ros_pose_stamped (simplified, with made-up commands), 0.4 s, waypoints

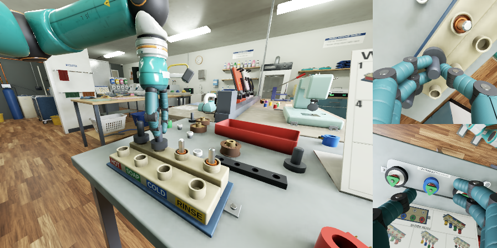R 360 -292 242, 1 0 -100, -52 86 0, 49, tips 0 -34 146, 12 33 147, -12 33 147. L 311 314 94, 0 -1 -100, -69 -73 0, 7, tips 0 13 145, 12 -12 146, -12 -9 146. Base. Camera 172 68 186, 66 70 -28, 73 -68 0
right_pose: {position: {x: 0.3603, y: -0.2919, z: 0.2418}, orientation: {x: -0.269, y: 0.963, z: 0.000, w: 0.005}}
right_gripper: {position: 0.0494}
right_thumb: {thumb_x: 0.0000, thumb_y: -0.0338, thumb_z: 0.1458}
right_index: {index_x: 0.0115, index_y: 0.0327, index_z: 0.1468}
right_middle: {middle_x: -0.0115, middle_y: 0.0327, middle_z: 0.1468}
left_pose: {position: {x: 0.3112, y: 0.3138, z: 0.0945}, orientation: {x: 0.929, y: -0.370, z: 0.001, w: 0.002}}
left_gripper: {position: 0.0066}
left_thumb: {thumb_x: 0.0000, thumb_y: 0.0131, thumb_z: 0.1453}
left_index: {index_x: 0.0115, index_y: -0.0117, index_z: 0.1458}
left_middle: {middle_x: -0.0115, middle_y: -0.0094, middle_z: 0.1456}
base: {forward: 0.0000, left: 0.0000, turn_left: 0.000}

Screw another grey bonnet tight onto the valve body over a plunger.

right_pose: {position: {x: 0.3607, y: -0.2916, z: 0.2418}, orientation: {x: -0.269, y: 0.963, z: -0.001, w: 0.005}}
right_gripper: {position: 0.0500}
right_thumb: {thumb_x: 0.0000, thumb_y: -0.0349, thumb_z: 0.1457}
right_index: {index_x: 0.0115, index_y: 0.0331, index_z: 0.1469}
right_middle: {middle_x: -0.0115, middle_y: 0.0331, middle_z: 0.1469}
left_pose: {position: {x: 0.3124, y: 0.3162, z: 0.0943}, orientation: {x: 0.678, y: -0.735, z: 0.003, w: 0.000}}
left_gripper: {position: 0.0000}
left_thumb: {thumb_x: 0.0000, thumb_y: 0.0002, thumb_z: 0.1399}
left_index: {index_x: 0.0115, index_y: -0.0024, index_z: 0.1423}
left_middle: {middle_x: -0.0115, middle_y: -0.0044, middle_z: 0.1436}
base: {forward: -0.0001, left: 0.0000, turn_left: 0.000}
